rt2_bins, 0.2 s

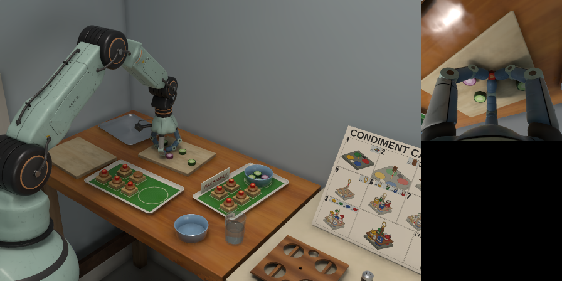R 565 77 815, 0 0 -100, 88 48 0, 10, tips 0 -15 133, 12 8 133, -9 5 132. Base. Camera -535 -900 1663, 72 51 -48, 59 -81 3

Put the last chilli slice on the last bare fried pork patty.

0 127 128 138 128 128 129 255 128 128 128 128 128 128 128 128 128 128 128 128
